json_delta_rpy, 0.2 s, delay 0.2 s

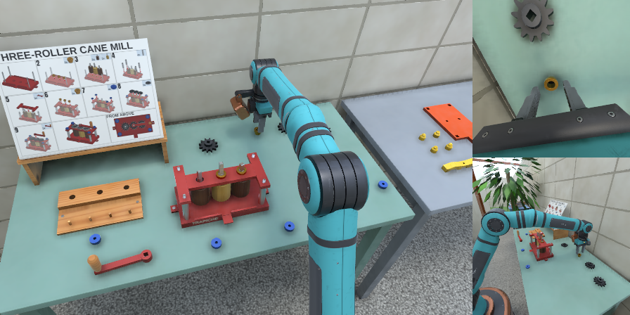R 796 -423 46, 0 0 -100, -91 42 0, 46. Camera 127 289 869, 51 -47 -72, -65 -76 4

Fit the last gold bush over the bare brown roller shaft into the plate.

{"arm": {"position": {"x": 0.1, "y": -0.3, "z": -5.6}}}
